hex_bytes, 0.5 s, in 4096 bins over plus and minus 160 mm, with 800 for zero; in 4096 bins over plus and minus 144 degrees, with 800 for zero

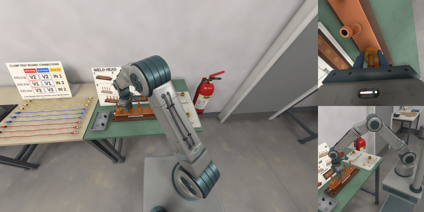R -214 602 486, 0 100 0, -30 0 -95, 38. Base. Head -2 50. Camera 678, 0 76 65, 100 0 0

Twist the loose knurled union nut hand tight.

7FF8018047FF7FFB56FFF800800800800800
